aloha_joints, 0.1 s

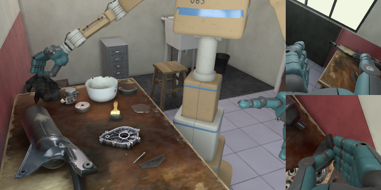R joints -13 56 83 7 -45 101, 414 -782 224, 47 -63 -62, -7 -72 69, 0, tips 0 -10 177, 43 11 183, 14 11 183, -14 11 183, -43 11 183. L joints -10 28 91 118 -31 20, 540 305 268, 87 -48 -13, -40 -82 41, 156, tips 0 97 180, 43 -93 183, 14 -93 183, -14 -93 183, -43 -93 183. Torso joints 718. Camera 1283 212 700, -81 -37 -46, -42 91 0
[-0.167, 0.481, 1.584, 2.060, -0.546, 0.349, 1.00, 0.000, 0.097, 0.180, 0.043, -0.093, 0.183, 0.014, -0.093, 0.183, -0.014, -0.093, 0.183, -0.043, -0.093, 0.183, -0.221, 0.981, 1.456, 0.118, -0.777, 1.767, 0.00, 0.000, -0.010, 0.177, 0.043, 0.011, 0.183, 0.014, 0.011, 0.183, -0.014, 0.011, 0.183, -0.043, 0.011, 0.183, 0.718]

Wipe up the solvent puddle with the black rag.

[-0.166, 0.480, 1.584, 2.057, -0.546, 0.351, 1.00, 0.000, 0.097, 0.180, 0.043, -0.093, 0.183, 0.014, -0.093, 0.183, -0.014, -0.093, 0.183, -0.043, -0.093, 0.183, -0.288, 1.011, 1.556, 0.198, -0.749, 1.639, 0.00, 0.000, 0.002, 0.172, 0.043, 0.005, 0.180, 0.014, 0.005, 0.180, -0.014, 0.005, 0.180, -0.043, 0.005, 0.180, 0.718]
